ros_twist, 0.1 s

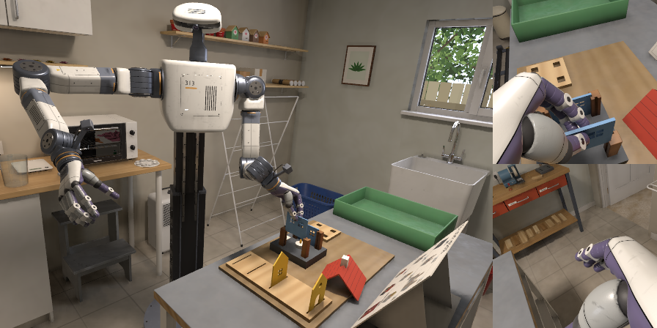R 599 -332 1170, 28 71 -64, 93 -37 0, 96, tips 15 -12 123, 21 106 124, 4 106 125, -13 107 122, -28 104 102. L 468 285 1017, 45 20 -87, 46 -89 3, 2, tips 15 -37 124, 23 -53 126, 7 -54 125, -10 -41 63, -22 -40 57. Base. Camera 1392 -275 1515, -89 34 -29, 34 94 7

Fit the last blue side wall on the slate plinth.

right_twist: {linear: {x: 0.000, y: 0.000, z: 0.000}, angular: {x: 0.00, y: 0.00, z: 0.00}}
right_gripper: {position: 0.096}
right_thumb: {thumb_x: 0.000, thumb_y: 0.000, thumb_z: 0.000}
right_index: {index_x: 0.000, index_y: 0.000, index_z: 0.000}
right_middle: {middle_x: 0.000, middle_y: 0.000, middle_z: 0.000}
right_ring: {ring_x: 0.000, ring_y: 0.000, ring_z: 0.000}
right_little: {little_x: 0.000, little_y: 0.000, little_z: 0.000}
left_twist: {linear: {x: 0.000, y: -0.002, z: -0.082}, angular: {x: 0.00, y: 0.00, z: 0.00}}
left_gripper: {position: 0.000}
left_thumb: {thumb_x: 0.008, thumb_y: -0.044, thumb_z: -0.014}
left_index: {index_x: 0.004, index_y: 0.014, index_z: -0.004}
left_middle: {middle_x: -0.008, middle_y: 0.019, middle_z: -0.004}
left_ring: {ring_x: 0.000, ring_y: 0.000, ring_z: 0.000}
left_little: {little_x: 0.008, little_y: 0.001, little_z: -0.011}
cmd_vel: {linear: {x: 0.000, y: 0.000}, angular: {z: 0.00}}
